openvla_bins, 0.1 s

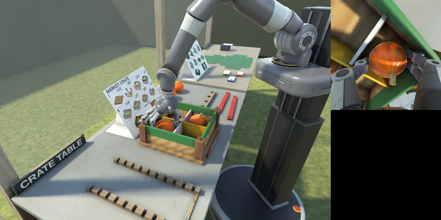R -1 78 1040, -4 86 51, -98 6 -19, 92, tips 0 -53 177, 30 58 178, 0 62 178, -30 125 157. Base. Camera 677, -2 -86 -51

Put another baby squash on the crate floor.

128 129 129 128 128 128 129 128 128 128 128 128 128 128 128 128 128 128 128 128 128 128
